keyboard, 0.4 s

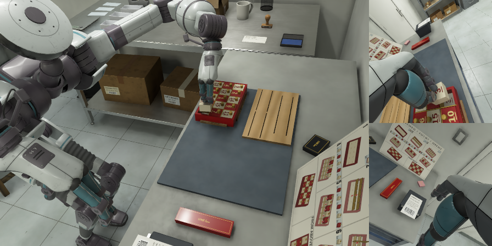R -259 482 346, -1 100 0, 93 1 -36, 119, tips 21 -14 152, 30 130 154, 6 130 155. L 26 653 904, 1 100 0, 11 0 99, 0, tips 22 -47 153, 33 -66 154, 9 -69 154. Base. Camera 765, -6 65 76, 100 9 0

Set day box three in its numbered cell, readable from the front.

L> a5 f9 w6 e4 j1
